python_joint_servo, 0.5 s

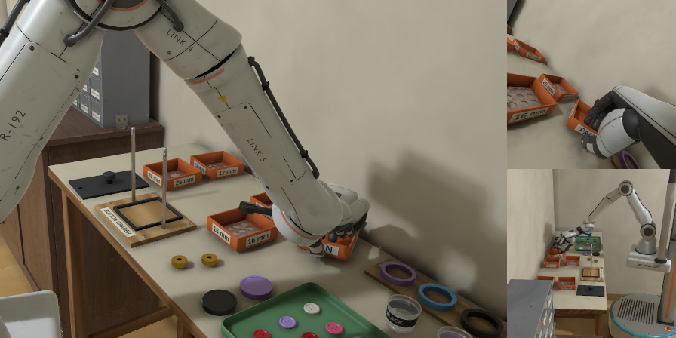R joints -3 27 117 -52 -44 48, 688 196 835, 32 28 -90, 67 60 43, 22, tips 22 45 177, 34 88 178, 9 88 178, -14 57 94, -30 56 85. Torso joints 432. Base. Camera 179 -520 1331, 40 84 -38, 92 -39 9
arm.servo_j([-0.057, 0.465, 2.035, -0.904, -0.771, 0.844])
arm.gripper.move(0.022)
arm.move_thumb(0.022, 0.045, 0.177)
arm.move_index(0.034, 0.088, 0.178)
arm.move_middle(0.009, 0.088, 0.178)
arm.move_ring(-0.014, 0.057, 0.094)
arm.move_little(-0.030, 0.056, 0.085)
torso.move(0.432)
base.move(0.000, 0.000, 0.000)

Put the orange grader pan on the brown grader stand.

arm.servo_j([-0.057, 0.468, 2.035, -0.902, -0.772, 0.842])
arm.gripper.move(0.006)
arm.move_thumb(0.022, 0.054, 0.177)
arm.move_index(0.034, 0.080, 0.178)
arm.move_middle(0.009, 0.080, 0.178)
arm.move_little(-0.029, 0.056, 0.084)
